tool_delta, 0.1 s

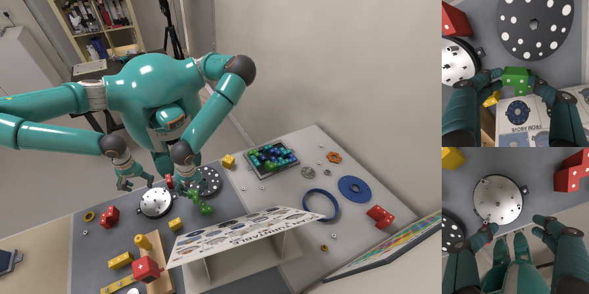R -325 671 376, -1 100 -1, -100 -1 -6, 56, tips 0 -37 145, 12 36 146, -12 36 146. L -121 690 360, 0 100 -1, 100 0 1, 39, tips 0 28 145, 12 -28 146, -12 -28 146. Base. Camera 787, -1 76 64, 100 2 0

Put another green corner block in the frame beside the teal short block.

R500500500500500500501t500500500i500500500m500500500 L520531470500500519485t500490497i500508498m500508498 B500500500
